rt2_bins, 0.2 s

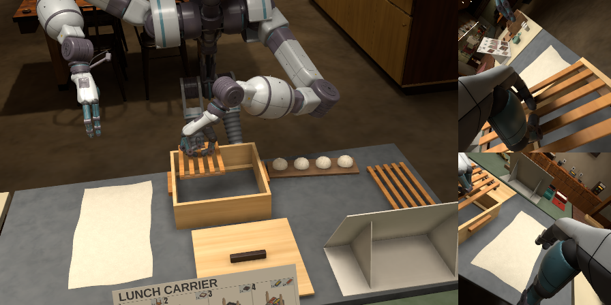R 494 -488 270, 0 0 -100, 100 0 0, 119, tips 21 -14 152, 30 130 154, 6 130 155. L 665 -158 173, 22 -1 -98, 2 100 0, 3, tips 23 -40 134, 27 -70 136, 9 -56 78. Base. Camera 2047 -291 1125, -82 14 -56, 20 98 -4

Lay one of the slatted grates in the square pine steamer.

0 128 128 128 128 128 128 0 128 128 128 128 128 128 128 128 128 128 126 108 128 128 129 255 128 128 128 128 128 128 128 128 128 128 128 128
